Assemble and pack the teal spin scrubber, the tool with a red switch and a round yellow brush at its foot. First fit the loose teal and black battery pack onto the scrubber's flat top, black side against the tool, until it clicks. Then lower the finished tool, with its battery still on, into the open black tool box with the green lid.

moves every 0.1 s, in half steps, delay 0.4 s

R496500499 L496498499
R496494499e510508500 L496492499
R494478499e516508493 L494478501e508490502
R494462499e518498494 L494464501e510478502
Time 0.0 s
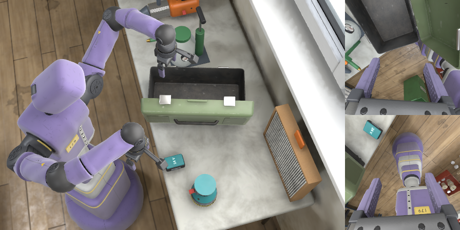C565 R468793352500600500450500414068e418756326 L489797437500600500449500414068e444765467

R496454499e518490500 L496454499e508464500
R496452501e515484505 L496452499e507458497
R496458499e513482505 L496458499e505460497
R496472499e512488502 L496470499e506468499
Re512502502
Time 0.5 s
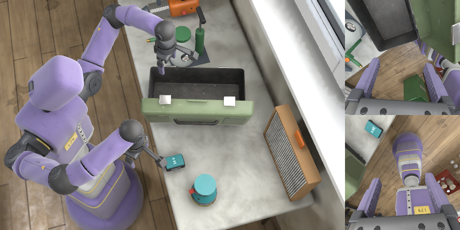C565 R467786352500600500450500414068e420756324 L489791437500600500450500414068e444762467

hold
hold
hold
hold
L492508509508492510500e503478486
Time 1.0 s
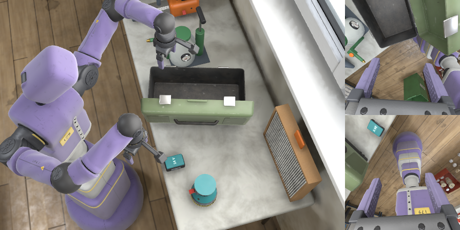C565 R467779352500600500449500414068e423753324 L489784437500600500449500414068e445754468

L490522518519482518500e502456472
L486536526530476521500e507456465
L481550531541474521500e519472467
R496498499 L475566533547478512500
L470580535548482504500
L463588529540486496500
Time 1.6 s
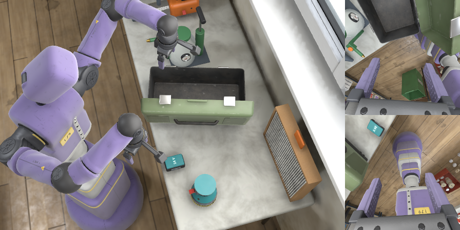C565 R467779352500600500449500414068e423753324 L488786439492599506455502411068e445750465

L459592520530492492500
L457594511518498494500
L456594505509500496500
L455594501501502496500
L454596496492504498500
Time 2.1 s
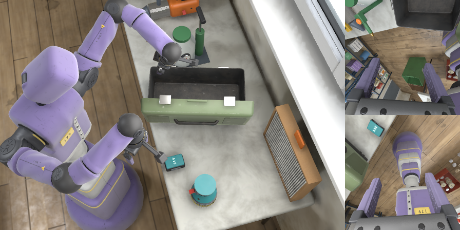C565 R468779352500600500449500414068e423753324 L482806448479588542472536411068e449747460

L453596490485506501500e516556513
L452594486481508502500
L451594480475508501500
L454594474471508500500
L455594470468510497500
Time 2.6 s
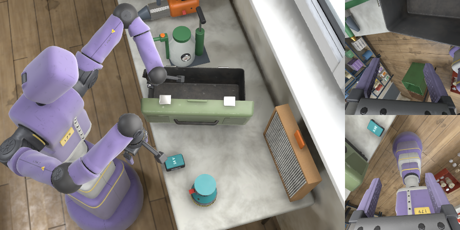C565 R468779352500600500449500414068e423753324 L471834449482585549473544414068e455757462

L456594466464512495500
L460592459462512488500
L465588452461512482500
L498498500500500500500
hold
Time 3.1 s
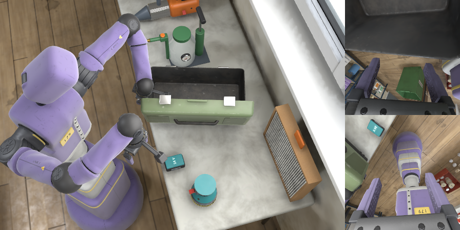C565 R468779352500600500449500414068e423753324 L458861443485594529466523409068e453777468

hold
L498498502
hold
hold
L484496497496500497500
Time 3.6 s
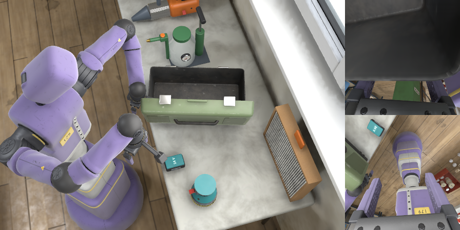C565 R467779352500600500449500414068e423753324 L454871439490598516463511408068e449786471

L462494488488498491500
L450500467475496482500
L455514441467496475500
L473524423462492465500
L496526413464488460500
L517526412471486455500
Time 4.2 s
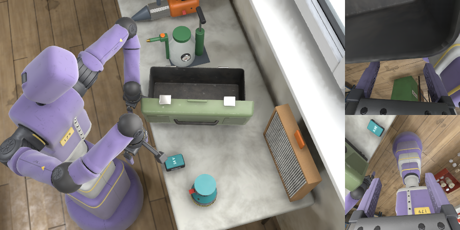C565 R468779352500600500449500414068e423753324 L449871437495599509464507407068e450783470

L533526411475482452500
L543520411481478453500
L553514415487476454500
L562506419493474456500
L569500425498472459500e474580402
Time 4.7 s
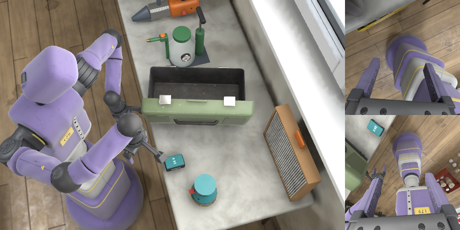C565 R467779352500600500449500414068e423753324 L448878415531593480473488404068e434802473

L574492430504470464500e496566393
L577484436508468471500e511552388
L577476443512466480500
L578470449515466487500
L570470460514470493500
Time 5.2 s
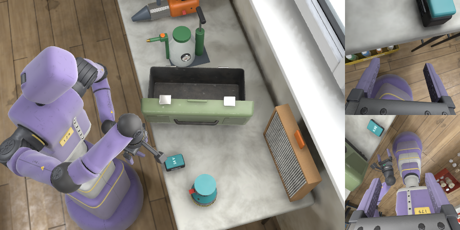C565 R467779352500600500449500414068e423753324 L465881392570570486492488401068e417829453

L555474471511476498500
L532482484506486501500
L511490494
hold
hold
